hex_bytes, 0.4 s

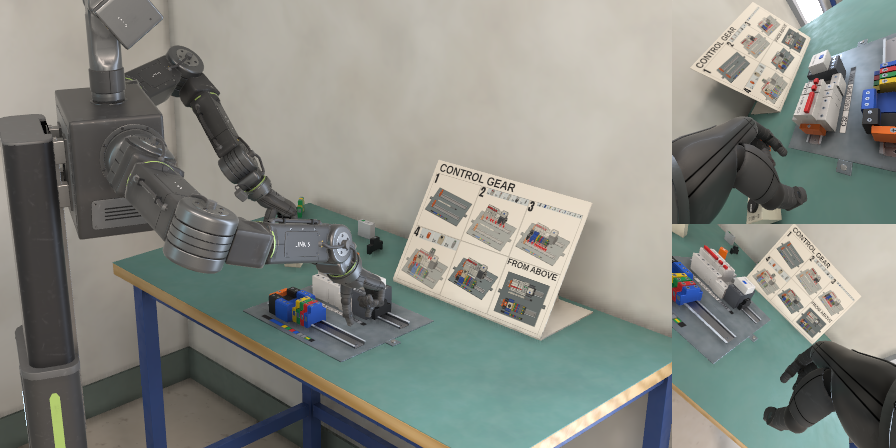R 38 823 1702, 0 100 1, 70 0 71, 21, tips 12 16 104, 12 62 105, 5 37 62, -9 34 56, -18 33 50. L -126 860 2182, -1 100 1, -100 -1 -5, 27, tips 12 -12 105, 13 -66 105, 5 -37 62, -8 -34 56, -18 -32 50. Base. Camera 973, 0 35 94, 100 1 0

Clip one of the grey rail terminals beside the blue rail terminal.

800800800800800800BD68008008008008008008008008008008008008008008004BC95B8297EE81DA88A9A800800800800800800800800800800800800800800800800800800
